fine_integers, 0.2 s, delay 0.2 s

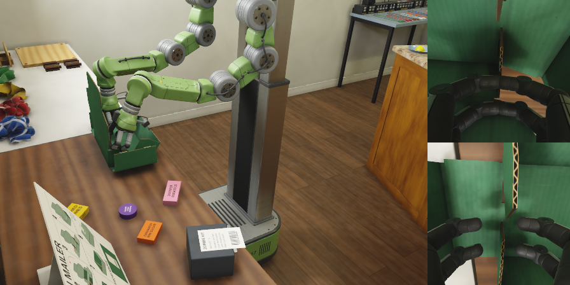R 539 -108 35, 0 0 -100, -1 100 0, 39, tips 19 -27 130, 18 28 130, -18 28 130, -18 -28 130. L 602 129 75, 47 0 -88, 0 100 0, 0, tips 18 5 129, 18 -5 129, -18 -4 130, -18 5 130. Base. Camera 912 1332 800, -45 -74 -50, -87 50 3
53903,-10751,3503,-124,31396,-51,3889,1868,-2658,13038,1842,2831,13016,-1842,2807,13025,-1842,-2829,13015,60215,12936,7475,-13,26547,-19,0,1813,466,12889,1842,-469,12944,-1842,-427,12989,-1842,546,12966,0,0,0

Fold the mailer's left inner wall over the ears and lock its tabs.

53970,-10744,3448,-128,31403,-53,2804,1867,-2284,13035,1842,2101,13012,-1842,1968,13021,-1842,-2100,13010,60187,13020,6699,-22,26583,17,0,1824,-954,11918,1842,1694,11310,-1842,1788,11259,-1842,-1699,11238,14,-7,-2
